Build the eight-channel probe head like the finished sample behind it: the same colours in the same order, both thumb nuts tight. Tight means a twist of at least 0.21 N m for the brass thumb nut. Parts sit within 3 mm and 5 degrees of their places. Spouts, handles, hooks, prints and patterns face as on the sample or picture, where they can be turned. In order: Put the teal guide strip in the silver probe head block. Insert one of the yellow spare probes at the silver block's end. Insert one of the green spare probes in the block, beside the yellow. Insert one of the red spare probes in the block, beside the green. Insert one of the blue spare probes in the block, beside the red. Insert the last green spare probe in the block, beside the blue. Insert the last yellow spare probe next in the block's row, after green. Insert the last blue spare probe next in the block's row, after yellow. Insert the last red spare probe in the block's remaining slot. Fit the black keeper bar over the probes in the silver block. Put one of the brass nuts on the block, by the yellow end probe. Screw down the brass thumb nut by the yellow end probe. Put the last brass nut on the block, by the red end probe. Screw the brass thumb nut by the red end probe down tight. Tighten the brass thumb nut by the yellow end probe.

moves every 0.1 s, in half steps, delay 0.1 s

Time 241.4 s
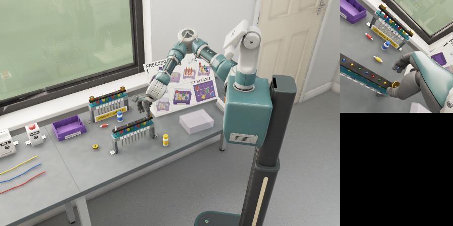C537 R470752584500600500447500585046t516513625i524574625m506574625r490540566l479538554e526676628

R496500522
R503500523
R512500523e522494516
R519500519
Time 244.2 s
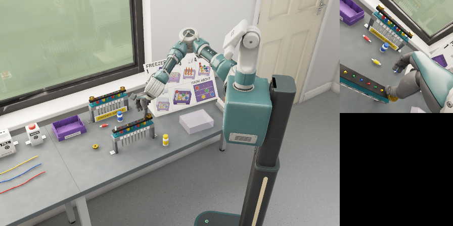C537 R469752588500600500448500585042t523517625i524574625m506574625r490540566l479538554e529676631

R525500514
R528500506
R529502496
R528502488
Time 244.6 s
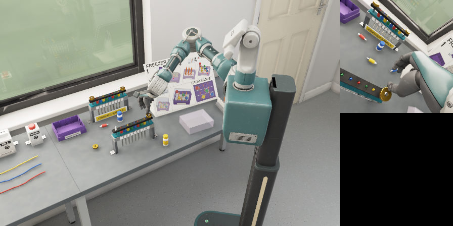C537 R474752591499600500448500585033t517526624i524574625m506574625r490540566l479538554e533676633

R524502481
R518502475
R509500470e486494489
R503500471
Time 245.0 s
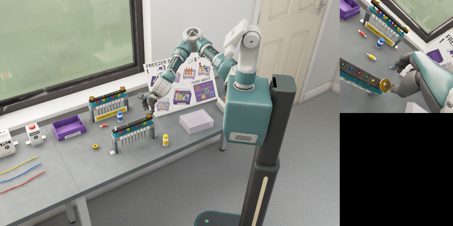C537 R477752587500600500448500585035t512524624i524574625m506574625r490540566l479538554e531676632

R504498478
R510494484
R512486492
R509480495
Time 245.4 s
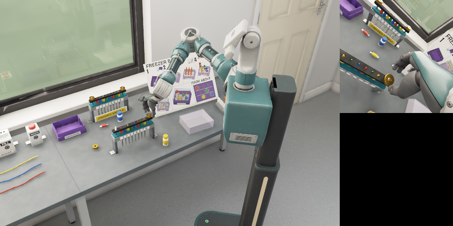C537 R478751584500600500447500585040t514519625i524574625m506574625r490540566l479538554e530675631

R505480497
R503484496
hold
hold
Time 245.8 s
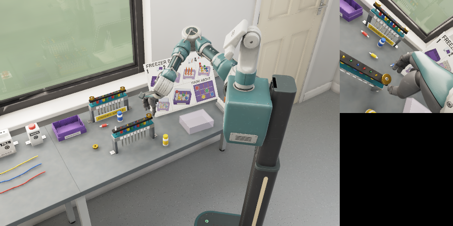C537 R479748584500600500447500585040t515519625i524574625m506574625r490540566l479538554e530674631

R502498499
hold
hold
Rt500497500i499505501m500496498
Rt500487501i497515502m499483488
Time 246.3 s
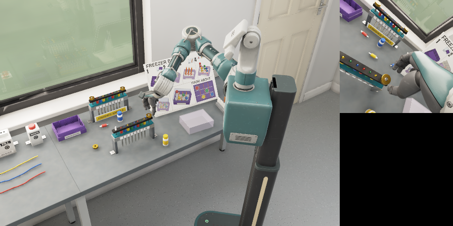C537 R479748584500600500447500585040t515519625i524574625m506574625r490540566l479538554e531674631

Rt500476500i496525500m499471468l500500502
Rt500474499i494524498m500476458
Rt501480498i494517497m501488464l500501504
Rt500490498
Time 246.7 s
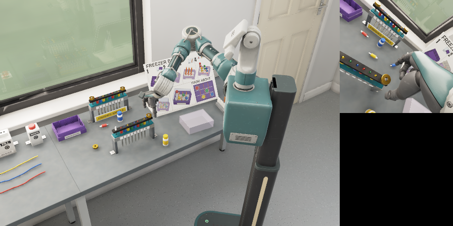C537 R479748584500600500447500585064t515494625i519601625m505545587r490540566l479538556e531674631

Rm501499492l500501503
Rt500499500
R501496497t500504501i499497501m500500499
R501482497t500510502i499492502
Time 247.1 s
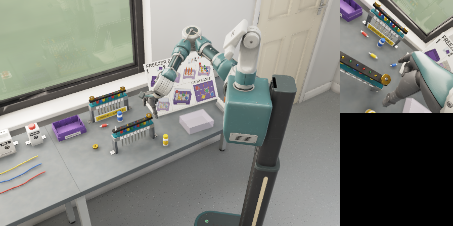C537 R479748584500600500447500585072t515488623i516606624m507543574r490540566l478539559e531674631

R496466500t500513501i500489501
R479448507500496500500t500512501i500488501
R460442514497490499500i500489500e518476504
R443452521497482499500t500503499i500488500e520480508
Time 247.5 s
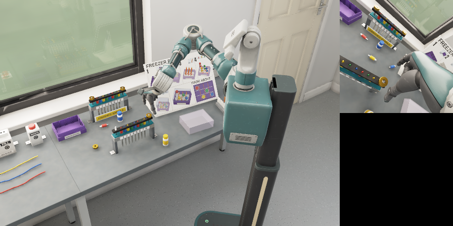C537 R477742585500600500447500585054t515500626i515594625m506544574r490540566l478539560e532672632

R433470523496474500500t500502498i500489500e519494510
R424486524496468505500t500506499i500489500e514508511
R423494522496464509500t500509500i500495500e512512510
R429502514497462511500t500510500i500495500
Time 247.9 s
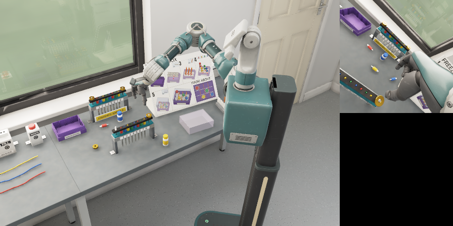C537 R461734590500600497431502572039t515507625i515578626m506544574r490540566l478539560e536670634

R433504510497462511500t500510500i500496500
R439506504498462513500t500501500i500495500
R443506498499462512500t501504499i501491498m500500497r500501498l501500498
R446506492497462508500t500502500i500500499m500499500r500500501l501500500
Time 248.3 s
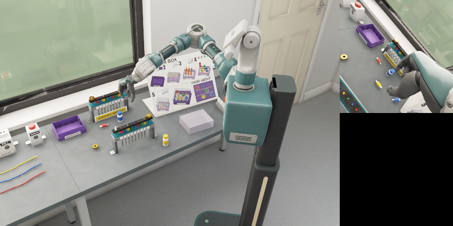C537 R447735593494600494414498551028t515516625i515573626m506544574r490540566l478539559e536674635

R447506485497462506500i500499500m500500501r500500501
R450506481495462503500t499502500i499504501l500500501e481506490
R452506477494462501500
R452504473493464499500t500501500
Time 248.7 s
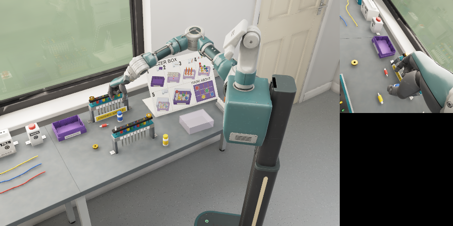C537 R437737591493599490404497529025t515518625i515572625m506543574r490540566l479539559e533675633

R454506468494464497500i500501500
R455504460493464495500
R456504455491464496500
R454504447491464496500
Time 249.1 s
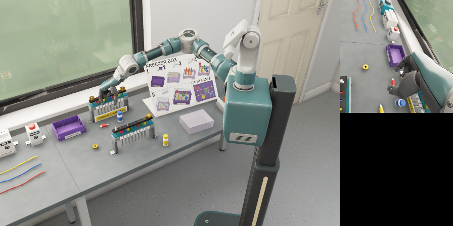C537 R426738583501599483400501500025t515519624i515574625m506544575r490540566l479539560e523679627

R454504443491464496500
R457508434492466497500
R458514432492468502500
R463526433495474503500e451540440
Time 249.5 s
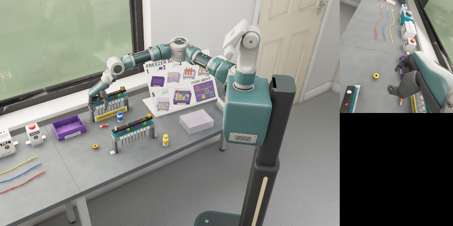C537 R416739571508597478403503475025t515519624i515574625m506544575r490540566l479539560e512686616

R471542443496482505500e459538447
R481558463497490504500e475540461
R493570481e484544474
R499572494
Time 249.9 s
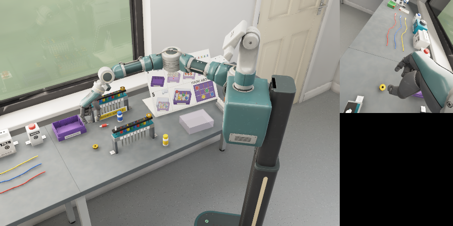C537 R410749561510597476407500464025t515519624i515574625m506544575r490540566l479539560e506694608

R503574496
R504570498
R503570496
R502570499
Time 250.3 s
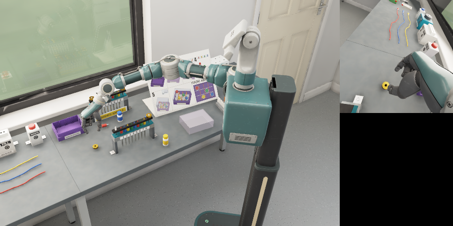C537 R410763561509597476407500464025t515519624i515574625m506544575r490540566l479539560e506701606

R503568496
R503556496e494532476
R504544498
R502524499
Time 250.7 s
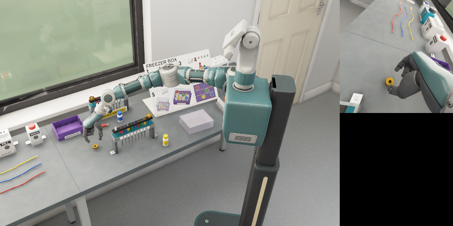C537 R410778561509597476407500464025t515519624i515574625m506544575r490540566l479539560e505710601

hold
hold
R504496498
R504498498
R503510496
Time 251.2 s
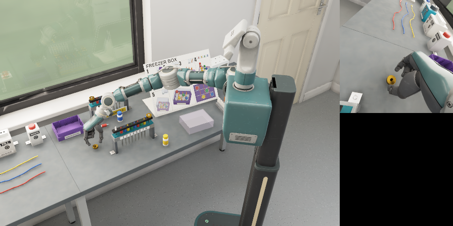C537 R410780561509597476407500464025t515519624i515574625m506544575r490540566l479539560e505711601

R504522495
R504528495
R504526498
R503516496
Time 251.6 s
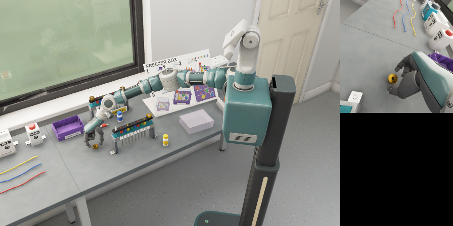C537 R410785561509597476407500464025t515519624i515574625m506544575r490540566l479539560e505714598

hold
hold
hold
hold
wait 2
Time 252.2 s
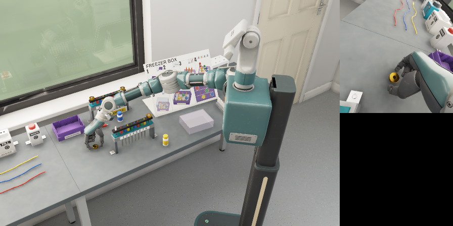C537 R410786561509597476407500464025t515519624i515574625m506544575r490540566l479539560e505715598

hold
Rt500505500i500495500
hold
Rt500505500i500495500
Rt500505500i500495500
R504498498t500504500i500495500
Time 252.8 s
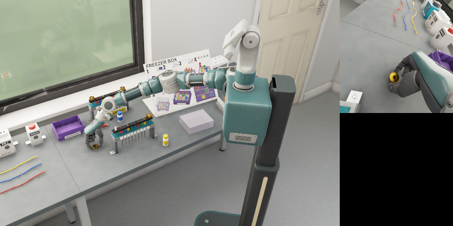C537 R410786561509597476407500464017t515525624i515569625m506544575r490540566l479539560e505715598

Rt500504500i500495500
Rt500502500i500499500
Rt500504499i500495499m500500499r500500499
Rt500508498i501491498m500500497r500500497l500500498
Rt501511497i502488497l501500497
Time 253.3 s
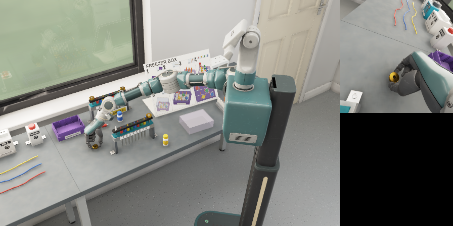C537 R410786561509597476407500464013t515527625i515566626m506544574r490540566l479539559e505715598

R504488498t501511497m500500497r500500497
R504474498t501512497i502488497m500500497r500500497l501501497
R504450498m500500497r500500497
R503426496m500500497r500500497l500500498
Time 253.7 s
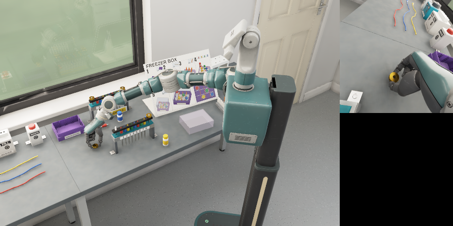C537 R411783561509597476407500464011t515528624i516565626m506544570r490540562l479540556e505712601

R504410498m500500497r500500497l500500498e497444524
R503404496
R502404499i501488496m500500497r500501497l500501498
R504406498
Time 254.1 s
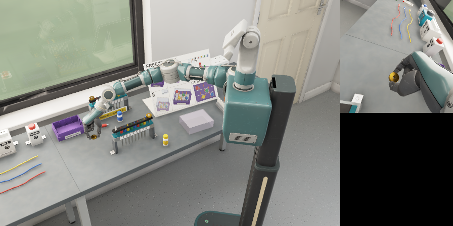C537 R410765561509597476407500464011t515528624i516565626m506544567r490540559l479540553e506700606

R503408496m500500497l500501498
R506412490
R513422473502504499500m500501498r499501499l500501499e500452504
R524438451502510499500e502444504
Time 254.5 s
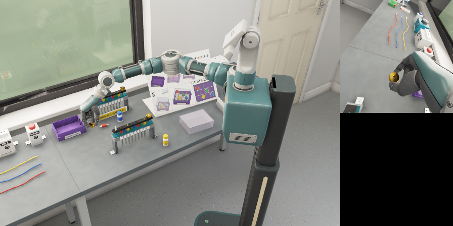C537 R411749560509597476407500464011t515528624i515565625m506544564r490541557l478541551e507693608

R532454436502516499500
R538470435500526500500r500502499
R541478445500532500500
R545482456500536500500
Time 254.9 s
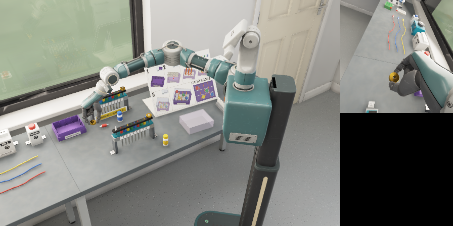C537 R417738548505597476402500478012t515528624i515565625m506545563r490542556l478542551e508678610

R548484475500536500500e514442502
R553486493500536500500
R553486515499536498500
R552490531497536499500
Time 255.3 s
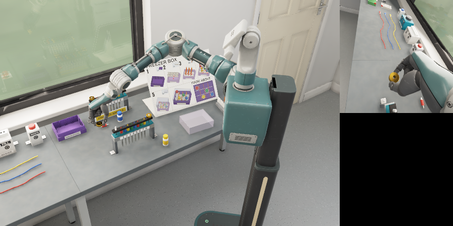C537 R427735544499597476400499503012t515528624i515565625m506545563r490543556l478542551e512668612

R552500543497532499500
R551510550499524498500e536494540
R543520543499514498500e531502534
R528528528500506500500
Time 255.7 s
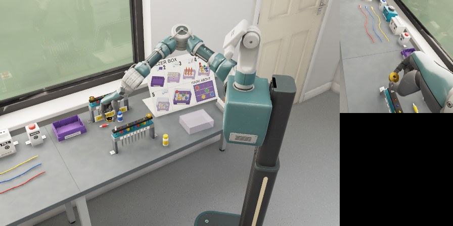C537 R437736554494597475403500524012t515528624i515565625m506545563r490543556l478542551e520666620

R514526511
R505514502
hold
hold
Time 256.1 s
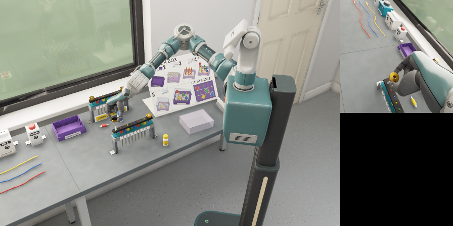C537 R439740557493597475403500525012t515528624i515565625m506545563r490543556l478542551e521668621

hold
R503512496
R503526496503500501500
R503534496
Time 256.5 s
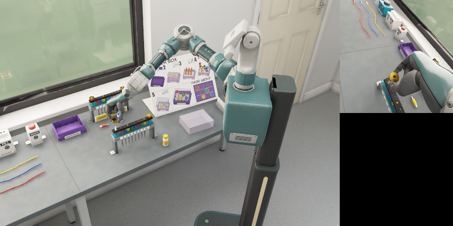C537 R439743557493597475403500525012t515528624i515565625m506545563r490543556l478542551e520669621

R503530496501500502500
R503522496501500502500
R503514496
R503506496
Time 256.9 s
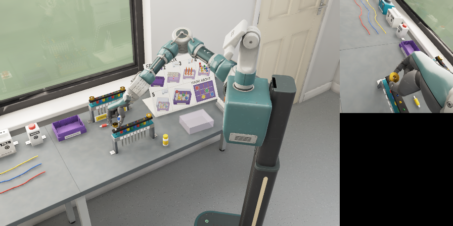C537 R439748556493597476403499525012t515528624i515565625m506545563r490543556l478542551e519672621

hold
hold
hold
R504504498
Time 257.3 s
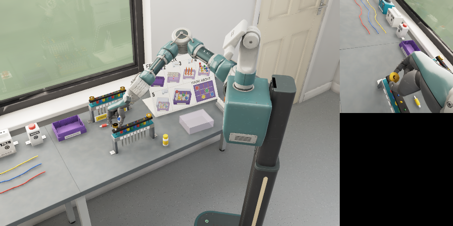C537 R439748556493597476403499525012t515528624i515565625m506545563r490543556l478542551e519673621

R504508498e495500496
R503512496
R503510496
hold
